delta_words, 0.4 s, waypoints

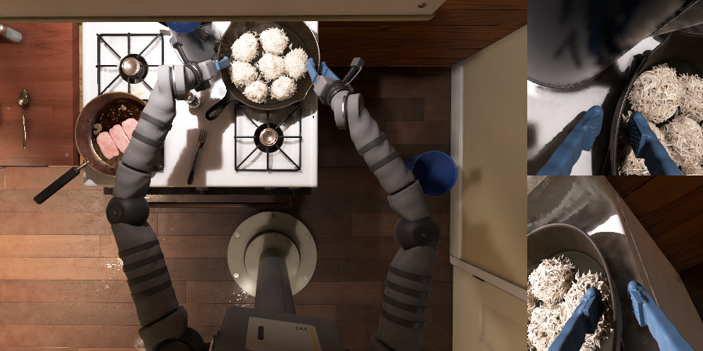R 147 979 321, -23 69 68, 90 42 -12, 28. L -148 978 327, 33 83 45, 90 -42 12, 28. Camera 1047, -1 100 -1, 100 1 0

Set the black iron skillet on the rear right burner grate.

R right 12 up 71 near 75 tipaway 0 L left 27 up 81 near 59 tipaway 0
